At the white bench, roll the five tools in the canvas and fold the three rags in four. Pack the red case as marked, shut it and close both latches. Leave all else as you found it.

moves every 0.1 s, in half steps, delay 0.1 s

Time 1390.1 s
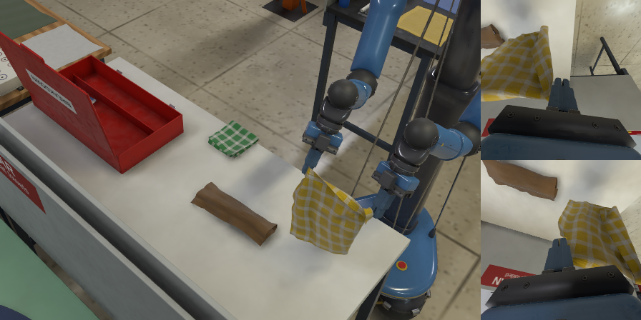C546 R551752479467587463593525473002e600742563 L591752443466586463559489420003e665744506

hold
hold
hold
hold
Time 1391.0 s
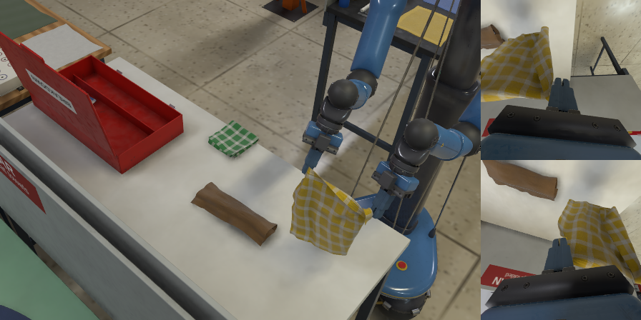C546 R551752479467587463593525473002e600742563 L591753443465586464558490419002e665744506

R517496495 L492542517502510504500
R518496497 L492546517501512506500
R515496497 L490546515501512506500
R517496495499500502500 L489546517502510504500
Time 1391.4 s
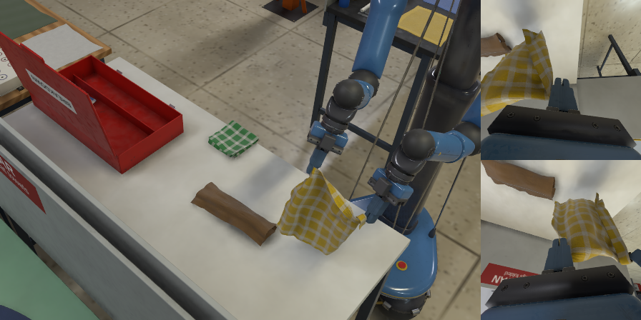C546 R554751478466586463593525473002e602742563 L589762446460585467552492415002e670747510

R517494495 L491544518500512503500
R515494497 L492546517499512504500
R515496497 L492544517501512506500
R515496497499500502500 L492542517502510504500
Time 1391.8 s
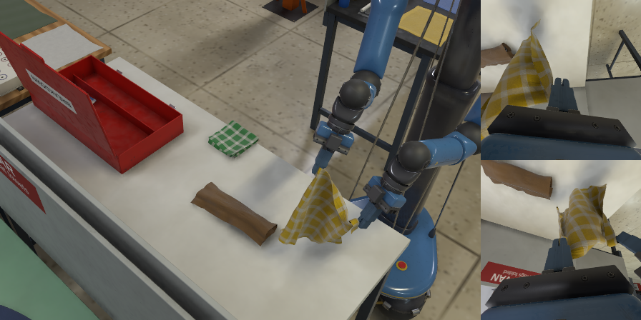C546 R558751477465586462593526473002e603742563 L587773450455584471545494411002e674749513

R515496497 L492538514502510504500
R512496497 L493532512500508503500
R507498498 L495524509500506503500
R503498500 L498512506
